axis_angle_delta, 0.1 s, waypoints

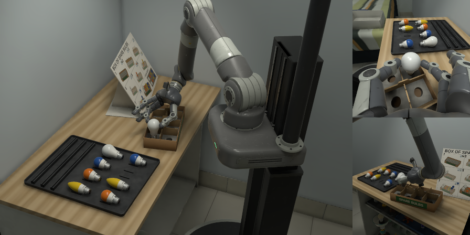R 338 -322 113, 53 70 -48, 79 -61 -1, 47, tips 0 -37 176, 30 95 176, 0 33 178, -30 95 176. Base. Camera 455 1196 1160, -11 -82 -56, -99 12 3

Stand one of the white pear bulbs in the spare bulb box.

position: 0.0 0.0 -1.6; rotation: -0.50 -0.46 -0.73 0.3; gripper: 3.3; thumb: 0.0 0.9 -0.2; index: 0.0 0.0 0.0; middle: 0.0 -1.2 -0.3; ring: 0.0 0.0 0.0
base: 0.0 0.0 0.0
